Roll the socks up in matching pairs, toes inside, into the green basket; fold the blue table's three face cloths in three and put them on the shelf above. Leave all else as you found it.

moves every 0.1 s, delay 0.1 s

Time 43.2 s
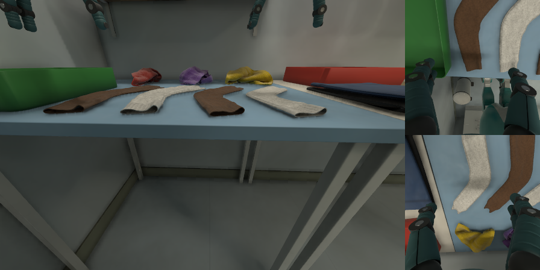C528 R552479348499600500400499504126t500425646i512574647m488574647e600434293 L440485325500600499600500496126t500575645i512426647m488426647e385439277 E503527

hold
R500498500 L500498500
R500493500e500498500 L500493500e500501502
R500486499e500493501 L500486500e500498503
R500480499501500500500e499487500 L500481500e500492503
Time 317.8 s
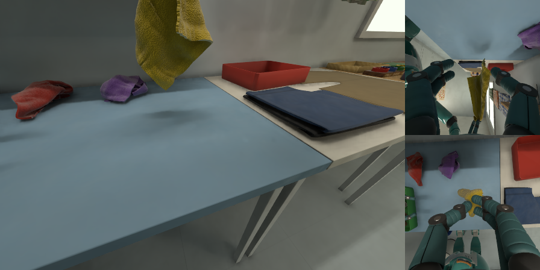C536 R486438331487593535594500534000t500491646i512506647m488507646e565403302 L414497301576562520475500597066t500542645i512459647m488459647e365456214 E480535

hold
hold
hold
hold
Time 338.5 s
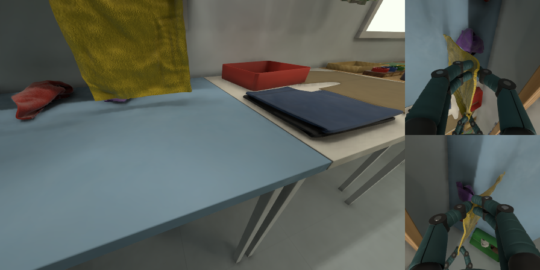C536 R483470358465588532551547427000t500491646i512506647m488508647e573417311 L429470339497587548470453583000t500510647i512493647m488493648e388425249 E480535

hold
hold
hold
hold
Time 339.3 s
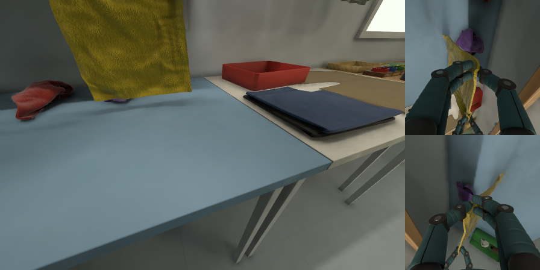C536 R483470358465588532550547427000t500491646i512506647m488508647e573417311 L429470339497587548470453583000t500510647i512493647m488493648e388425249 E480535

R497508510502500501500 L496508510502500501500
R496511512502500501500 L496511511503500501500
R499515506 L498514506
R501516498501500501500 L500515498e498502499
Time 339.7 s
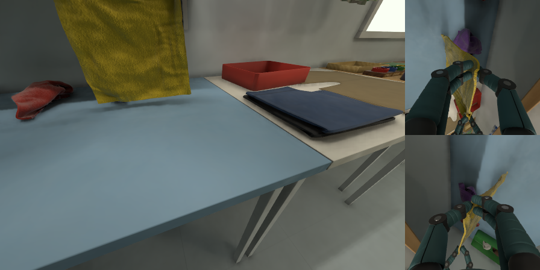C536 R482474362463587534550549429000t500491646i512506647m488508647e572420312 L428475343497586551471450582000t500510647i512493647m488493648e388428251 E480535

R504515491 L503514491
R505512487e507498497 L504512487
R506511486e506496496 L505512485
R505510485e507498497 L505511485
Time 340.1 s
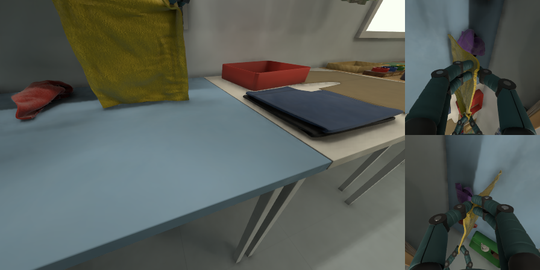C536 R483479358463586535549550429000t500491646i512506647m488508647e574420312 L429480339497586551471450582000t500510647i512493647m488493648e387428249 E480535

R505510485499500499500 L505510485
R506510485 L505510485499500500500
R506511485499500499500 L505511485498500500500
R506509485499500499500 L505510485498500500500
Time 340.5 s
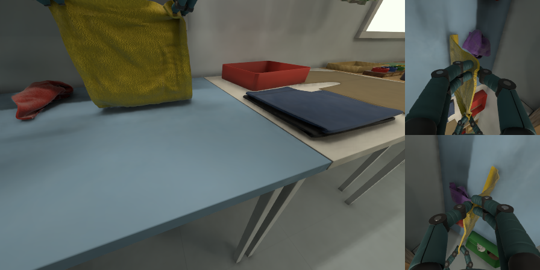C536 R486485351464587534550549428000t500491646i512506647m488508647e578420311 L432485331497586550471451582000t500510647i512493647m488493648e384429246 E480535

R506510485498500499500 L505510484498500499500
R505511485498500499500 L505510485498500499500
R505511485498500499500 L505511486
R505511486498500499500 L505512486498500500500
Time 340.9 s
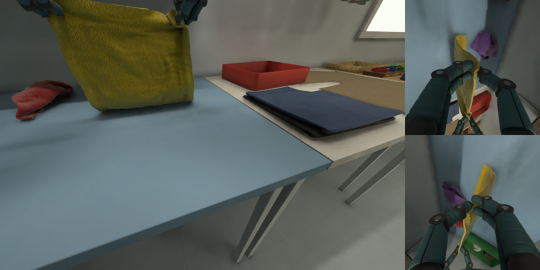C535 R488489345465588532550547427000t500491646i512506647m488508647e579420310 L434489326498587548470453583000t500510647i512493647m488493648e383430245 E480535

R505512486499500498500 L505512486498500499500
R505512486498500498500 L504512486498500499500
R505513487 L504512487497500499500
R505513487498500499500e501499499 L505512487497500499500e499500499
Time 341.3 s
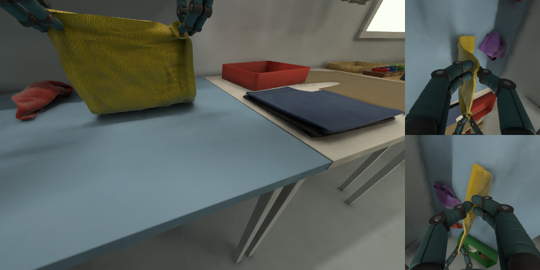C536 R490494339466589530551544426000t500491646i512506647m488508647e580421310 L436494319499589546470456584000t500510647i512493647m488493648e381431243 E480535

R505513487498500498500 L505513487498500499500e500500499
R505513487498500498500 L504513487498500499500
R505513487497500498500 L504513487497500499500
R505513487497500498500 L504513488497500499500
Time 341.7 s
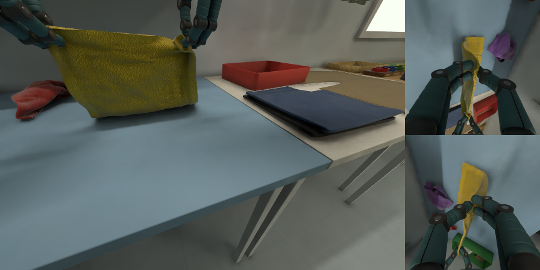C535 R495500332469591527552540424000t500491646i512506647m488508647e583422310 L440500313500591542469460586000t500510647i512493647m488493648e382432243 E480535

R505513487497500498500 L504513487496500499500
R505513487497500498500 L504513487496500499500
R504513487497500498500 L504513487496500499500
R504513488496500497500 L505514488496500499500
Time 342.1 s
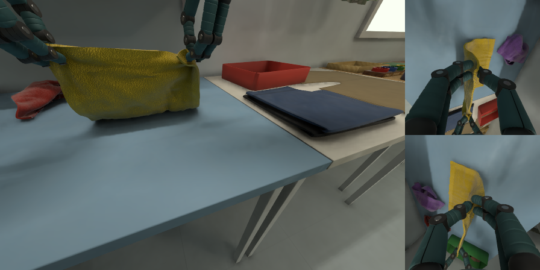C535 R497506326471593523553535423000t500491646i512506647m488508647e582423311 L442506307502593537469465588000t500510647i512493647m488493648e382434244 E480535

R505513488496500497500 L504514488496500498500
R505514488496500497500 L504514487495500498500
R504513488495500497500e494500502 L504513487495500498500
R504513488495500497500e493500502 L504513488494500498500
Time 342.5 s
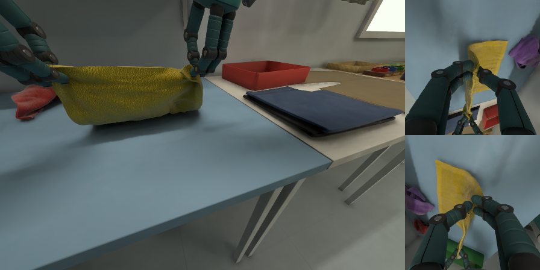C535 R499512321476596517554528421000t500491646i512506647m488508647e580424312 L444512302504595531468472591000t500510647i512493647m488493648e381437244 E480535

R504513488495500496500e494504504 L504514488494500498500
R505514488495500496500e494505504 L504513488494500498500
R504513489495500497500 L504512489494500498500
R504511490495500497500 L504512490495500498500
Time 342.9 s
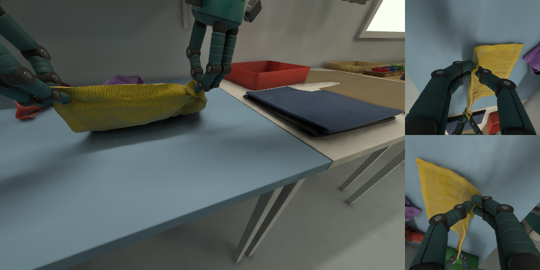C535 R500517316480597511555520419000t500492646i512503646m488508647e578426313 L446517297507597523467480592000t500510647i512493647m488493648e381439245 E480535

R502508492496500497500 L503508493496500499500e500502502
R502506495 L502506495497501499500e502499502
R501503497499500499500
R500501499
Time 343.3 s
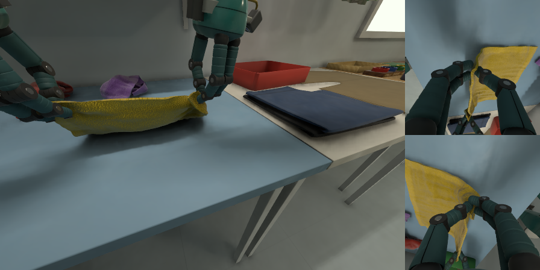C536 R499520314483598506556515419000t500492646i512501645m488508647e574427315 L445520294508598518467486593000t500510647i512493647m488493648e380440246 E480535

hold
hold
hold
R499500502499500499500 L499500502499500500500
R498500505497500498500 L498500505497500499500
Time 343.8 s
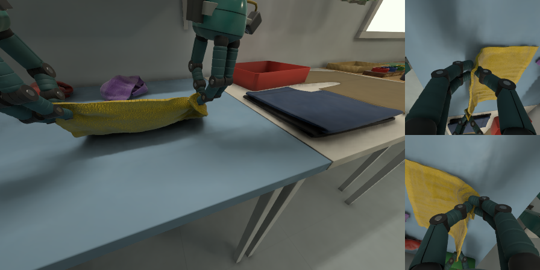C536 R499521314484599505556513418000t500492646i512501645m488508647e574427315 L445521294509598517467487593000t500510647i512493647m488493648e380440246 E480535

R497501509496500497500 L497501509495500498500
R496501511495500496500 L497501511493500498500
R495501512494500496500 L497501512493500498500
R496502512494500496500 L497501512493499497500
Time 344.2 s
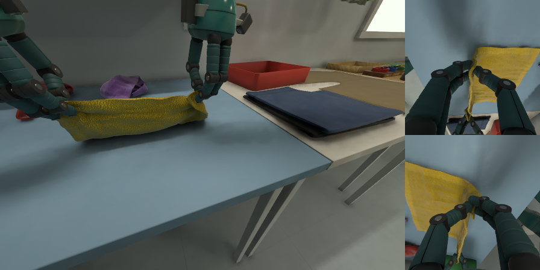C536 R498521318489599497557504418000t500492645i512501645m488508647e570429317 L444521298511599508467496594000t500510647i512493647m488493648e381441248 E480535

R496502511494500495500 L496502511493500497500
R495502511494500495500 L496502511493500497500
R495503511494500496500 L496503512493500498500
R496504511494500496500 L496504512493500498500
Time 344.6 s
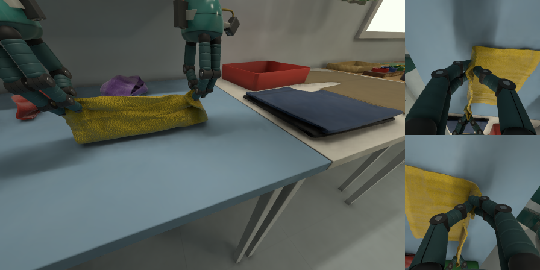C536 R496522322496599488557492418000t500493645i512501645m488509647e565432319 L442522303516599497466508594000t500510647i512493647m488493648e384444252 E480535

R496504511494500496500 L496504511493500498500
R496504511494500496500 L496504510494500497500
R496506511495500496500 L496506510494500498500
R496507510495500496500 L496507510494500498500
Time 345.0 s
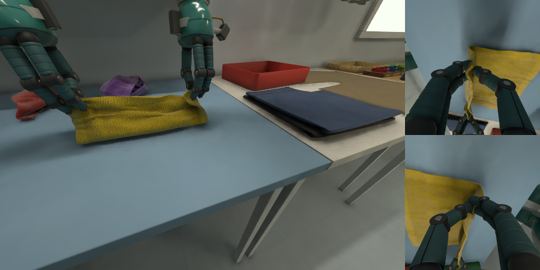C536 R494524326501598480556483419000t500493645i512501645m488509647e560436320 L441524307519598489467517593000t500509646i512493647m488493648e386447255 E480535

R497507510495500496500 L497507510494500498500
R497507510495500496500 L497506510494500498500
R496507509495500496500 L497507509494500498500
R496508509495500496500 L496508509494500498500
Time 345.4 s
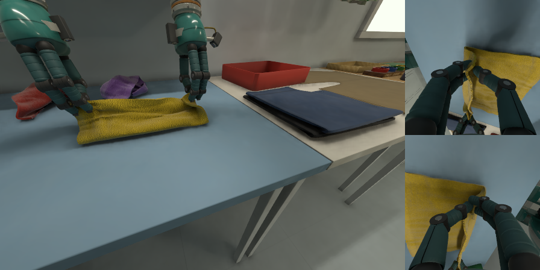C536 R493527330507596472555473421000t500493645i512501645m488509647e554441322 L440527311522595480468527591000t500509646i512493647m488493648e389451260 E480535

R497508509495500496500 L496508509494500498500
R497508508495500497500 L497508509494500498500m500509496
R497509508495500497500 L497509508494500498500
R498510507495500496500 L498509507494500498500
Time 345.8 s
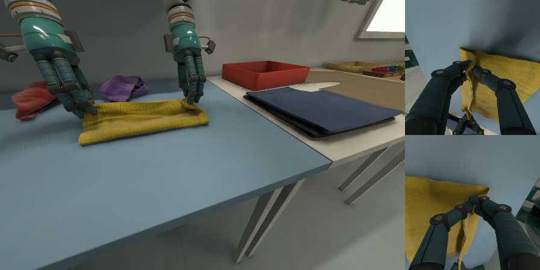C536 R491530334512592464553463424000t500493645i512501645m488509647e545449323 L438530315526592470469537587000t500509646i512493648m488493648e395457266 E480535

R498510507496500496500 L497510507495500498500
R497510507496500497500 L497510507495500498500
R497509506497500498500 L498509506496500499500
R498508505497500498500 L499508505497500499500
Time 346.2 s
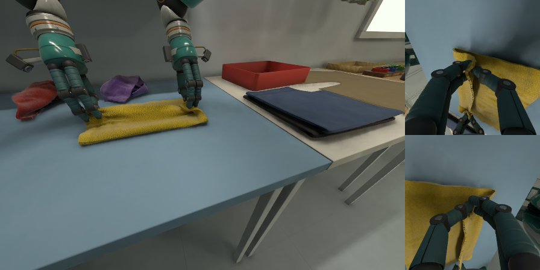C536 R490535337517589458551456426000t500493645i512501645m488509647e538456322 L437535318528589463470545584000t500509646i512493648m488493648e401463270 E480535

R499506504 L499507504
R500505502499500499500 L499505502499500500500
R500502501 L499502501499500500500
hold
